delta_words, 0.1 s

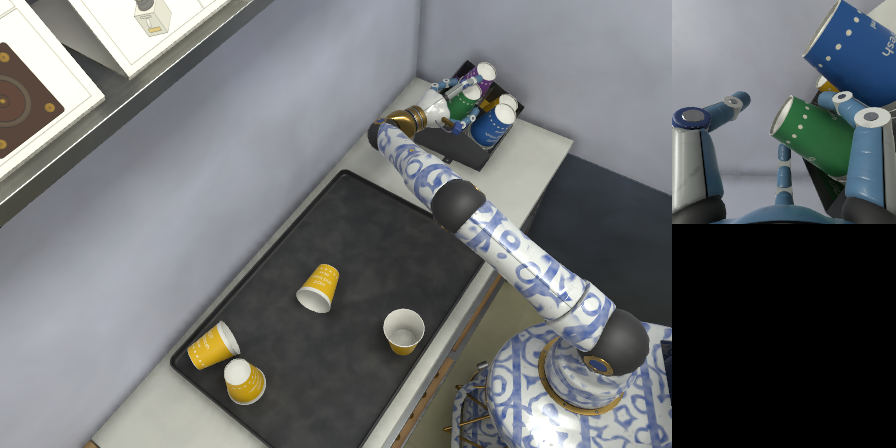R 249 906 975, 83 6 56, -26 93 27, 85, tips 0 -50 147, 44 26 147, -44 26 147. Base. Camera 1111, -6 83 56, 100 7 0

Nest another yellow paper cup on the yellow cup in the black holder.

R right 1 up 2 close 1t500500500i500500500m500500500 B500500500
